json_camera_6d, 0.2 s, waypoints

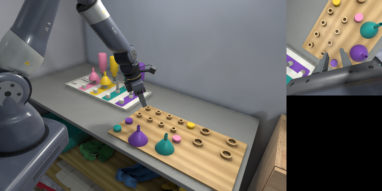R -1 27 863, 29 80 53, 25 47 -85, 34. Base. Camera 1326, 4 -88 -47
{"arm": {"position": [-0.001, 0.027, 0.863], "rotation": [0.924, -0.379, 0.059, 0.247, 0.471, -0.847], "gripper": 0.034}, "base": [0.000, 0.000, 0.000]}

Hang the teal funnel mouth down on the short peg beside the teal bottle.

{"arm": {"position": [0.027, 0.052, 0.824], "rotation": [0.943, -0.332, -0.025, 0.144, 0.476, -0.867], "gripper": 0.034}, "base": [0.001, 0.000, 0.000]}
